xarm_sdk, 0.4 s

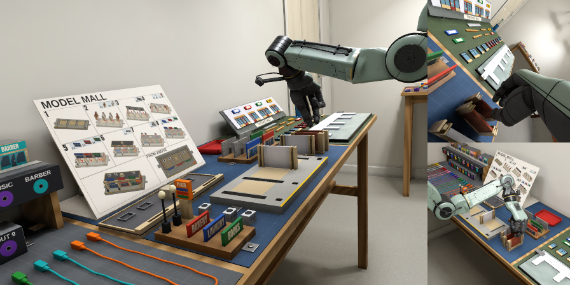R 465 -401 100, -25 7 -97, -34 -94 2, 14, tips 19 40 149, 30 73 150, 8 73 149, -13 49 80. Base. Camera 523 670 281, 24 -95 -21, -97 -23 -10
arm.set_servo_cartesian([465.4, -400.8, 99.7, 178.7, 14.9, -20.0])
arm.set_gripper_position(103)
arm.move_thumb(19.0, 39.6, 148.6)
arm.move_index(30.5, 72.6, 150.1)
arm.move_middle(7.8, 72.9, 149.4)
arm.move_ring(-13.4, 48.6, 79.7)
base.move(0.0, 0.0, 0.0)

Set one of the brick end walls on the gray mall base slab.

arm.set_servo_cartesian([464.3, -402.3, 79.6, 178.6, 14.8, -20.5])
arm.set_gripper_position(106)
arm.move_thumb(19.0, 39.1, 148.7)
arm.move_index(30.5, 72.6, 150.0)
arm.move_middle(7.8, 73.3, 149.4)
arm.move_ring(-13.4, 48.5, 79.8)
